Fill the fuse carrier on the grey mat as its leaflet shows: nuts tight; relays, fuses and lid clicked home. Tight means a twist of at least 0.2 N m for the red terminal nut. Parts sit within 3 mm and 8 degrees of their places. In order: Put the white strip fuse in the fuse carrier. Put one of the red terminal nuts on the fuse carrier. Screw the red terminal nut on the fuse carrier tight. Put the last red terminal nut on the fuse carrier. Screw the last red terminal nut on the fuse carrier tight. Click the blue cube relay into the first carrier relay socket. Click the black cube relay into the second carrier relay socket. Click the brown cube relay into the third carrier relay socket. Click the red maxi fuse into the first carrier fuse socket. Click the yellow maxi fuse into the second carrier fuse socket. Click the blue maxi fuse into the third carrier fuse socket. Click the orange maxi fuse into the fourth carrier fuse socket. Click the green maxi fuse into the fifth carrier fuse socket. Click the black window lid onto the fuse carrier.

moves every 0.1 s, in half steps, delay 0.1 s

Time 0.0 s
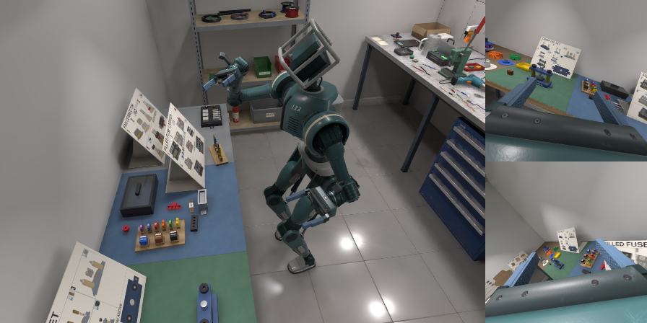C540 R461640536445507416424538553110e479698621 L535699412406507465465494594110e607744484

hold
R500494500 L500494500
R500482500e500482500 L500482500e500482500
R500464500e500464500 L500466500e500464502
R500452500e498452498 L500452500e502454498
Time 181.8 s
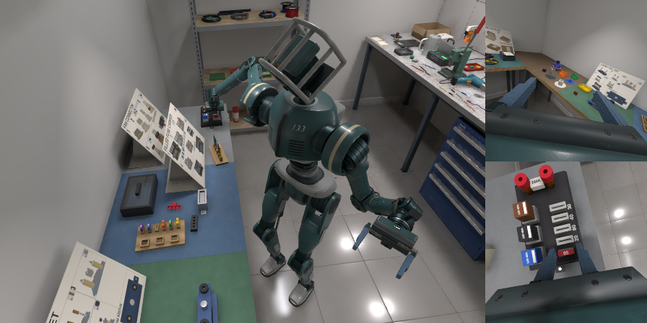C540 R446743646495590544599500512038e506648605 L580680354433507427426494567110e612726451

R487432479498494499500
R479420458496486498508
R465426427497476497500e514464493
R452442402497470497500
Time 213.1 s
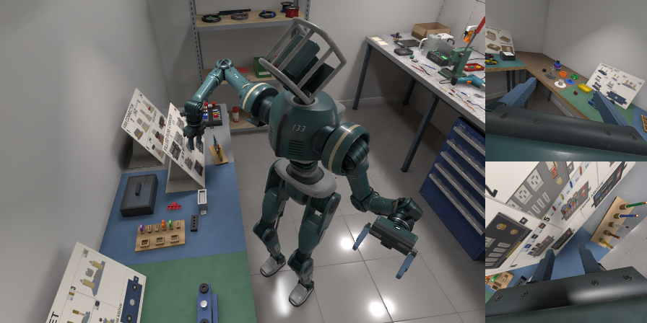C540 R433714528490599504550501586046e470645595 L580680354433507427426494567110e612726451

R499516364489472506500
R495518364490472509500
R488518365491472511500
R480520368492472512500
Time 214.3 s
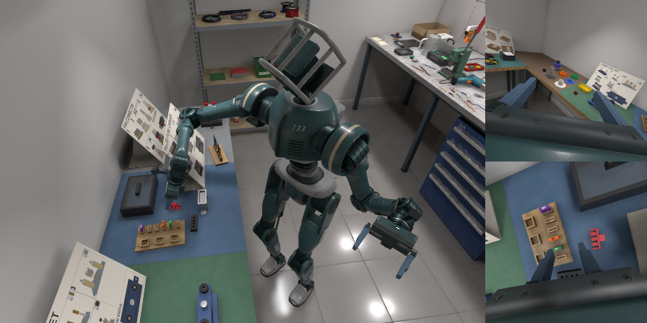C540 R410730450461592491490506599046e432675533 L580681354433507427426494567110e612726451

R462560459507490514500
R478548481503494508500
R491528496
hold
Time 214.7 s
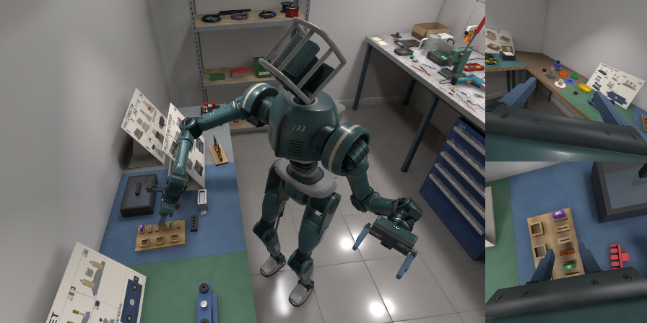C540 R403741442454588492483500599046e433680520 L580680354433507427426494567110e612726451

R497502501
hold
hold
R503514499e500498496
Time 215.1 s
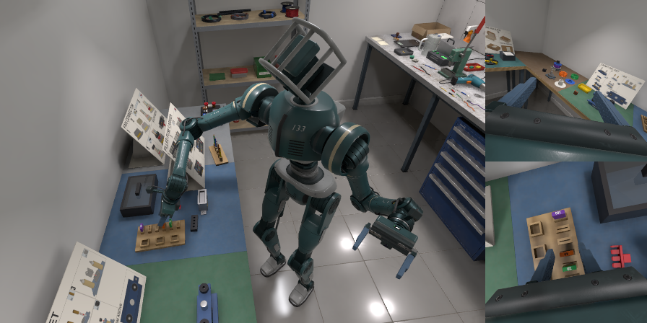C540 R403742442454588492483500599046e434680520 L580680354433507427426494567110e612726451

R505528498
R505534498501500498500
R503530499
R500518500
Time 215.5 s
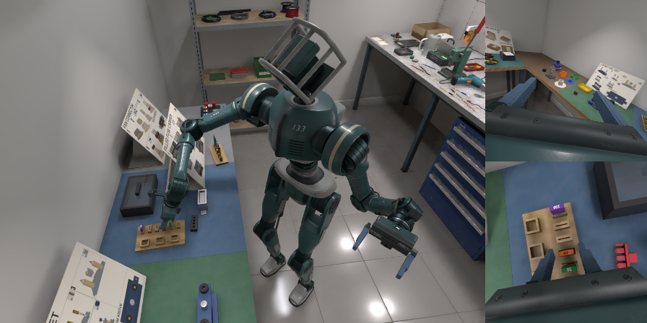C540 R404747442454589492483500599046e434681519 L580680354433507427426494567110e612726451

hold
hold
R500500500500500500474
hold
hold
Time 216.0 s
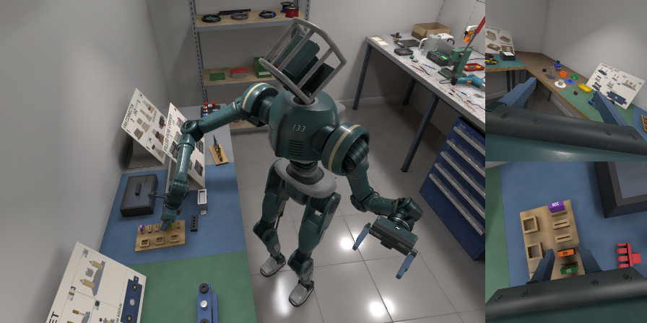C540 R404749442455589492483500599045e434682519 L580680354433507427426494567110e612726451

hold
hold
hold
R500500500500500500491
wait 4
R500478500
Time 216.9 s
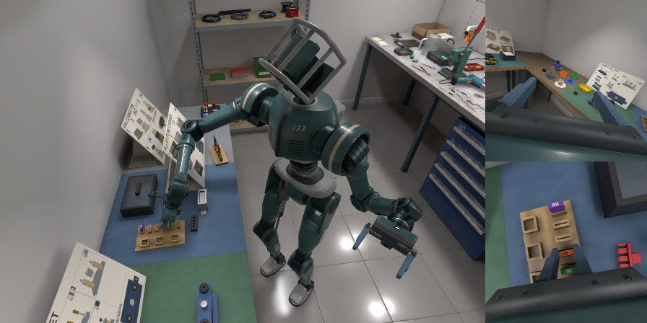C540 R404749442455589492483500599028e434682519 L580680354433507427426494567110e612726451

R501454503
R504424511498502499500
R506406520496504498500
R511392538495508498500
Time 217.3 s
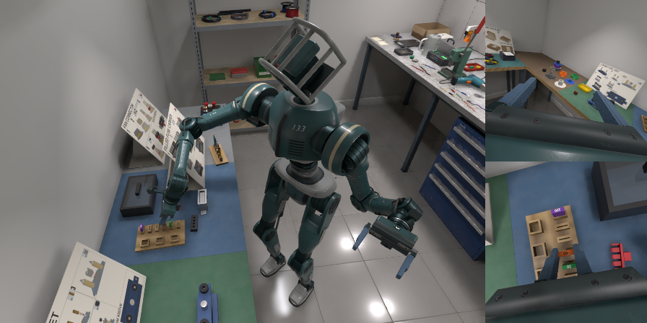C540 R404740442455589492483501599028e433679521 L580681354433507427426494567110e612726451

R519388556493512497500
R524392574491514496500
R525400586489518495500
R529410596487520494500
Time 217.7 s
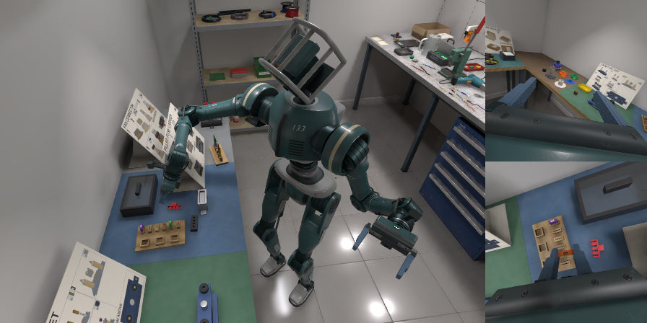C540 R408717453455589490491507599028e431670534 L580681354433507427426494567110e612726451

R531418602485522493500e518456602
R532428609488524492500
R534438614489524491500
R534450620490526489500
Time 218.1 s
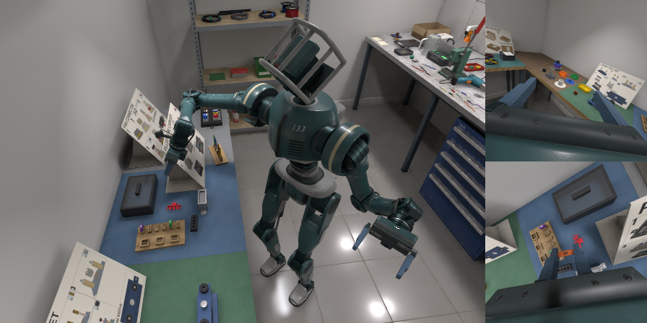C540 R414699474457590488507516598028e434662555 L580681354433507427426494567110e612726451

R533462627492528488500
R533476633497532488500
R534490636499532487500
R531504637504534486500
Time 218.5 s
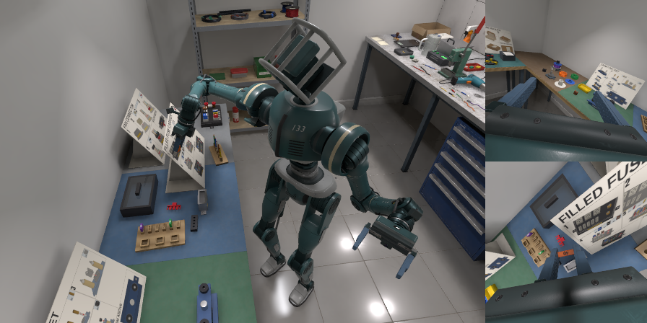C540 R421690501462592491527521594028e449655579 L580680354433507427426494567110e612726451

R531516637507534485500
R529526636508534486500e618474568
R527534635509534489500e617480552
R525540634513534490500
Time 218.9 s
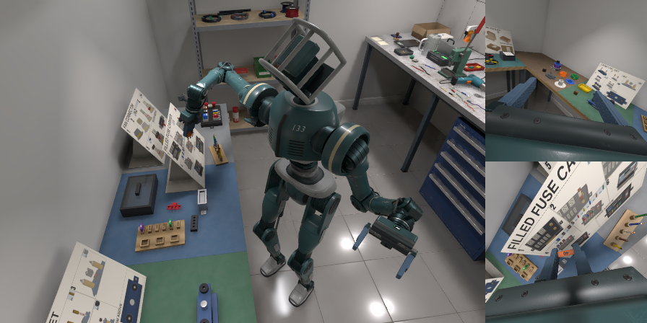C540 R428693529470595503551514585028e473649597 L580680354433507427426494567110e612726451

R524546633515532491500
R523548631515532491500
R523546631514532493500e578480506
R522544632515532496500e569484502
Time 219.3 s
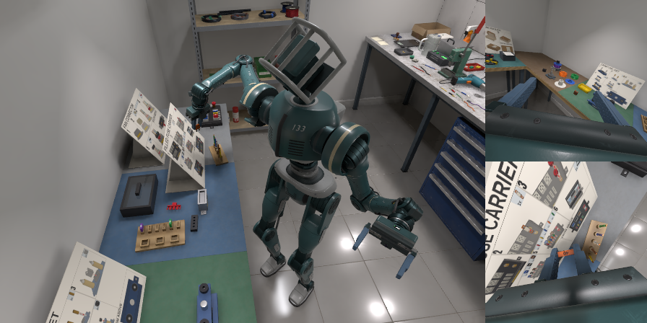C540 R433702557479596518570502571028e495643603 L580681354433507427426494567110e612726451

R519542633515530496500e558490502
R517540633514528498500
R517538633513526501500
R516534632512526503500
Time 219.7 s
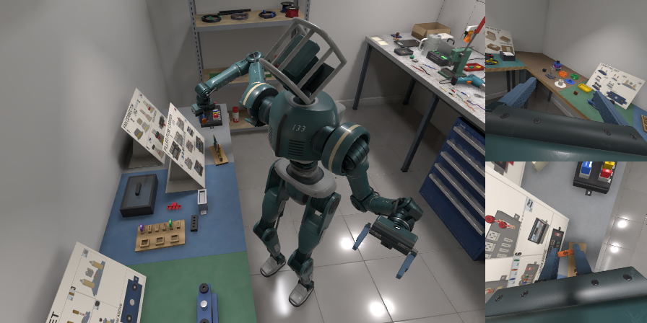C540 R438711585487594531584494553028e508641604 L580680354433507427426494567110e612726451

R516532632510524502500e527504499
R511530632507524503500e522512501
R508526633506522505500e513516501
R506522634504520506500e501518503
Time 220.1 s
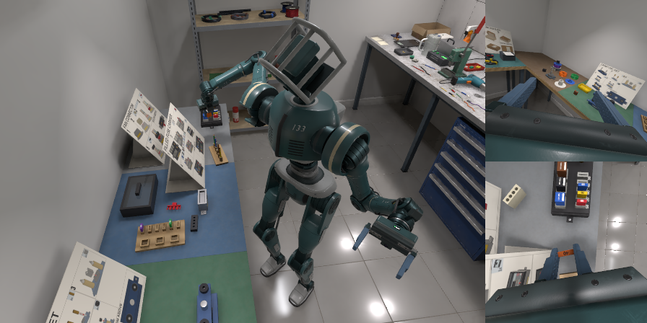C540 R441719613492592539593492537028e515641603 L580681354433507427426494567110e612726451

R506524634504518506500e494520504
R505528631504518506500e484530506
R502532628503518508500e480540506
R501542616503516508500e466546507
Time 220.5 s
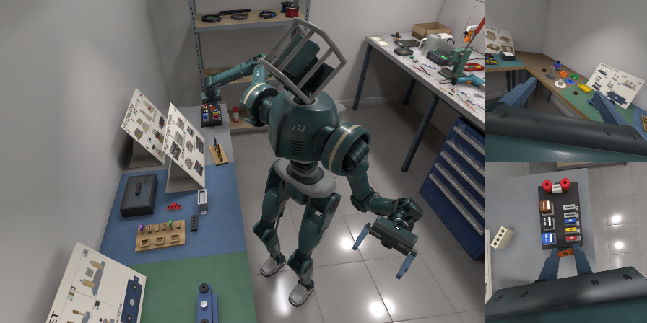C540 R443724642495590543597495523028e514646604 L580680354433507427426494567110e612726451

R500550598502514505500e461550504
R499550565503508503500
R496542533501504503500
R494524513
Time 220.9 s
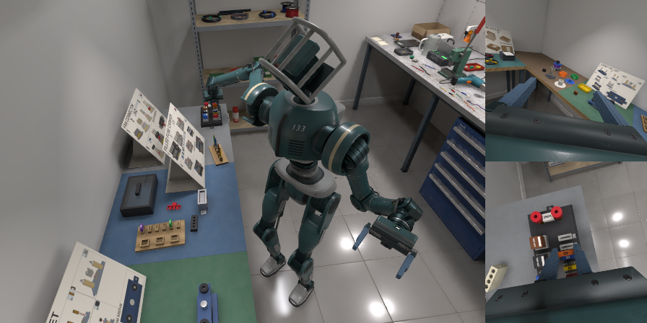C540 R444734663496589544599498513028e507655605 L580680354432507427426494567110e612726451

hold
R498500499
hold
hold
R498504499
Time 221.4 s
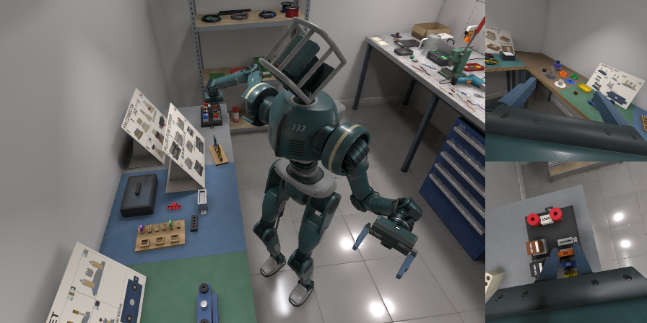C540 R444737665495589545599499512028e505658605 L580680354433507427426494567110e612726451

R498510499
R496512498500502500500
R496512498
R498510499
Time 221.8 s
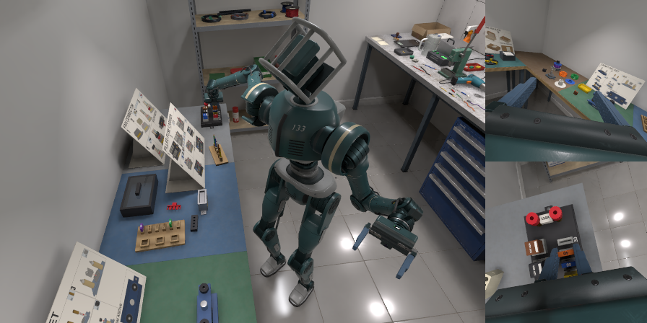C540 R443738665496589545599499512028e505658605 L580680354433507427426494567110e612726451

R500510500
R500510500
R500512500
R501514498
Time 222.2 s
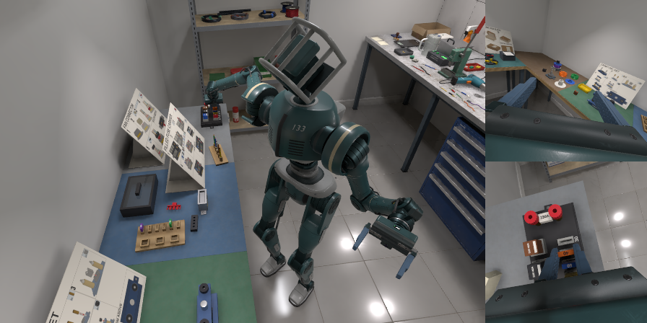C540 R443740665496589545599499512028e504660605 L580680354433507427426494567110e612726451

R501514498497500501500
R500516500
R499518497
R499522497
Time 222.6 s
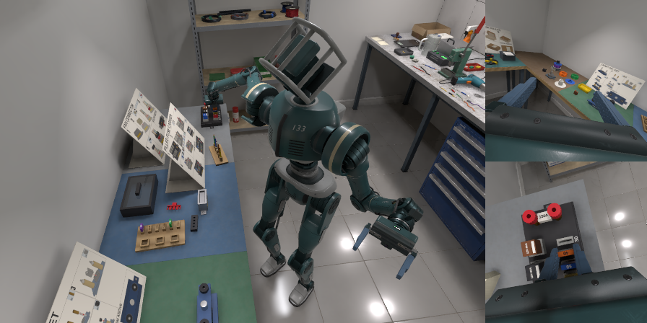C540 R443742665495589545599500512028e503660605 L580681354433507427426494567110e612726451

R499524497
R498528499496500498500
R498526499
R500530500
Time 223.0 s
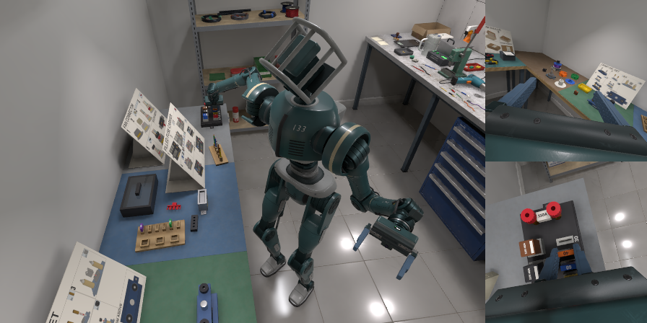C540 R443743665495589546599499512028e503661605 L580681354433507427426494567110e612726451

R500534500
R500538500
R496508505498500499500
R497508501496500498500
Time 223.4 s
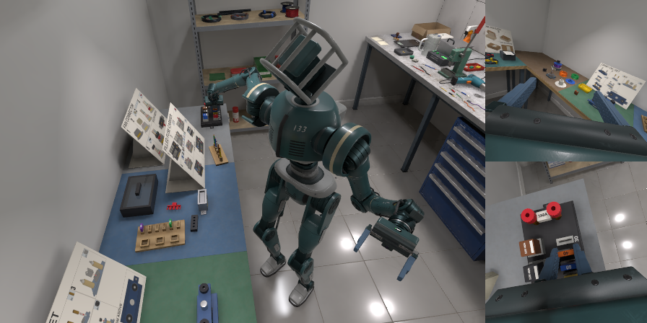C540 R443743665495588546599500512028e502661605 L581681353433507427426494567110e612726451

hold
hold
hold
hold
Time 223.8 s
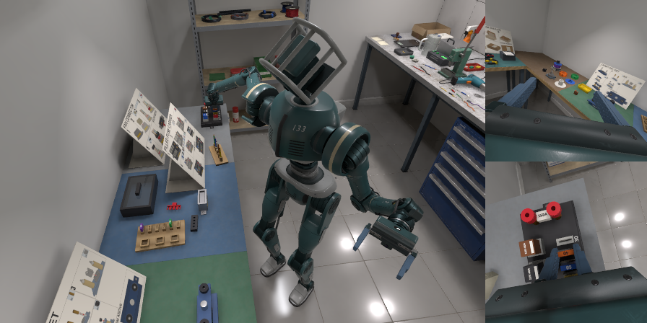C540 R443743665495589545599499512028e503661605 L580681354433507427426494567110e612726451

R499502502500500500500
hold
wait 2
R500500500
hold
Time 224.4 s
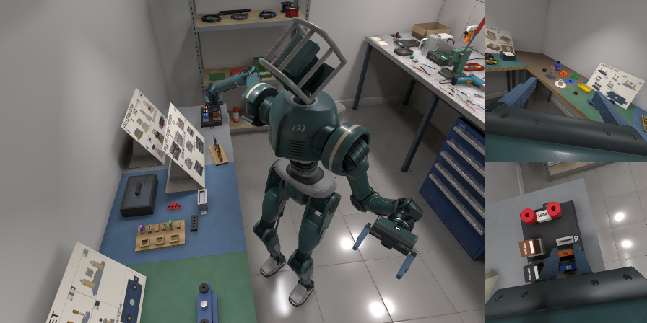C540 R443743665495589545599499512028e503660605 L580681354433507427426494567110e612726451

hold
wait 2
R500500500500500500510
hold
hold
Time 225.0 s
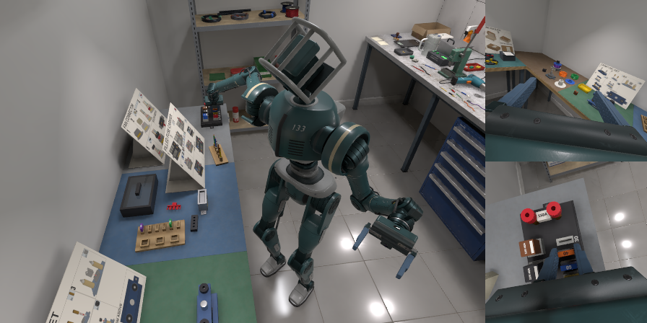C540 R443743665495589545599499512035e503660605 L580680354433507427426494567110e612726451

hold
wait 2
R499482497498500499500
R497458492496500498500
R495430476497496497500
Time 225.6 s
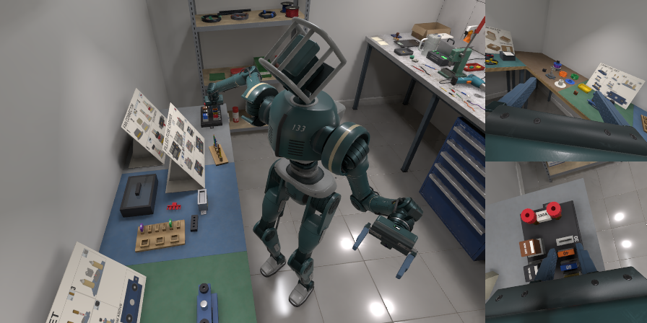C540 R443742664495589545599499512038e503659605 L580680354433507427426494567110e612726451

R490414454497490497508
R485410425498484495500e534444498
R480416403497480492500
R476426391498478490500
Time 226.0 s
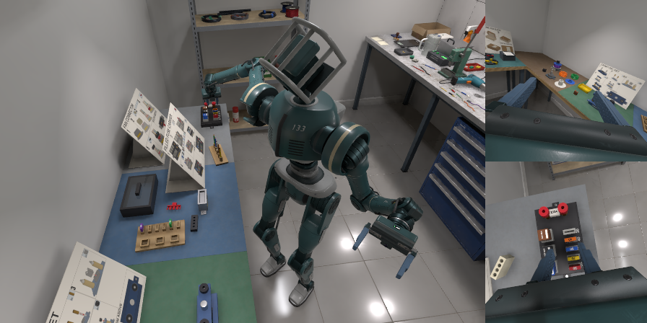C540 R441725655495590543598497518046e509648605 L580680354433507426426494567110e612726451

R475436384496478489500
R478446378496476489500e501468494
R480452373493474490500e498478495
R482460369491474490500e491482496
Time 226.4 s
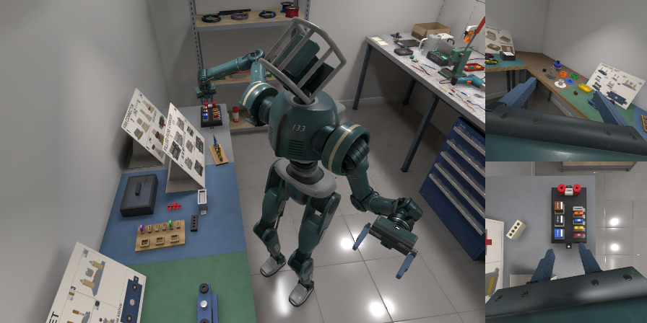C540 R436711631495591540593490535046e511639603 L580681354433507426426494567110e612726451

R485470366491474491500e484486497
R487478363491472491500e476496500
R492484361488472492500
R493490359485472493500
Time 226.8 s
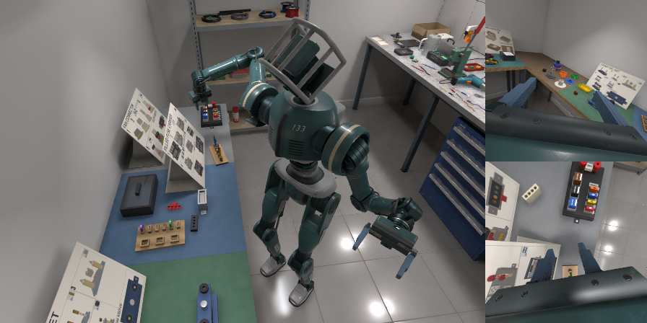C540 R433703603493594534584487553046e508635602 L580680354433507427426494567110e612726451

R496496358485472493500
R497500359485472493500
R500504358485472495500e435524497
R502506358484472497500e428530494
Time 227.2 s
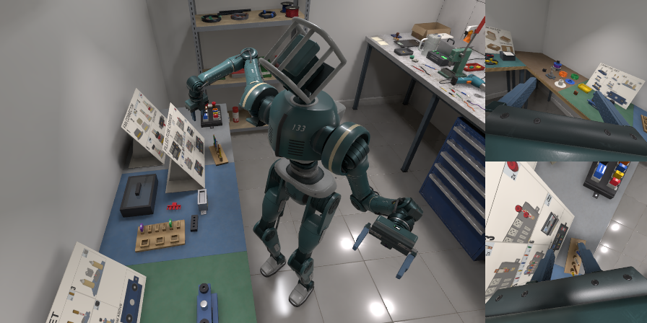C540 R432702574492597524571489570046e498636602 L580681354433507427426494567110e612726451

R502508358485472500500e415530484
R501510360485472500500e408530476
R501514360485472500500e399538466
R499514359486472502500
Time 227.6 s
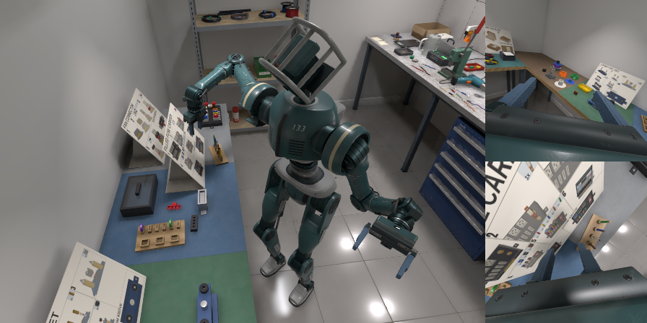C540 R433704544489599512555496584046e481643599 L580681354433507427426494567110e612726451

R495516360487472505500
R491518363489472506500
R489520364490472507500
R484522364493472510500
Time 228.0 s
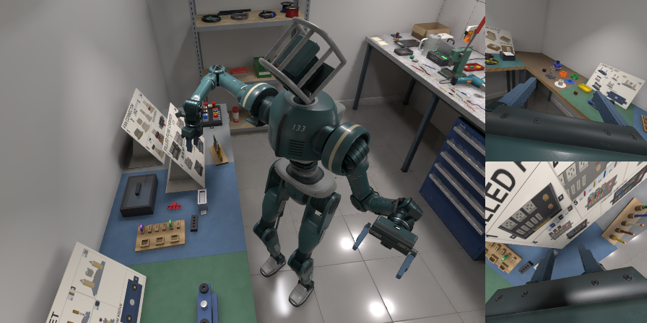C540 R432707515485599500537505593046e458652588 L580680354433507427426494567110e612726451

R480524364494472513500
R474528368497472516500
R468532372499474517500e443544383
R460538375502474521500
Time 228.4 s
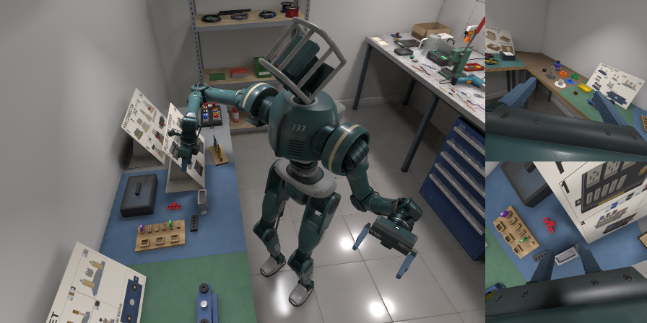C540 R427712486478597493516511598046e439664565 L580680354433507427426494567110e612726451

R454540378505474522500
R451550384507474523500
R449556389509476524500
R455568405508480521500
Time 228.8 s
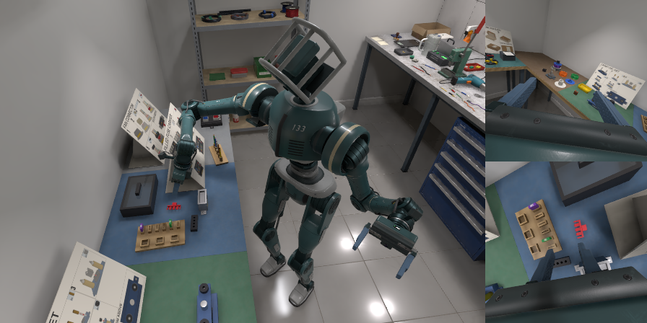C540 R418721460465593491496508600046e432672540 L580681354433507426426494567110e612726451

R463572422507484518500
R476568452503490512500
R486552476501496507500
R494530495
